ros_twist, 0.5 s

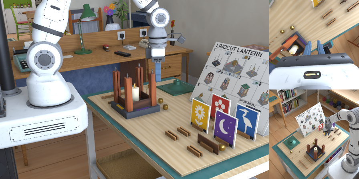R 457 -50 1024, 0 1 -100, -42 -91 -1, 20. Base. Camera -30 -1060 1368, 34 88 -33, 93 -37 -3

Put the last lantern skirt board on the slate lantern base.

twist: {linear: {x: 0.069, y: -0.251, z: -0.095}, angular: {x: 0.00, y: 0.01, z: -1.08}}
gripper: {position: 0.020}
cmd_vel: {linear: {x: 0.000, y: 0.000}, angular: {z: 0.000}}
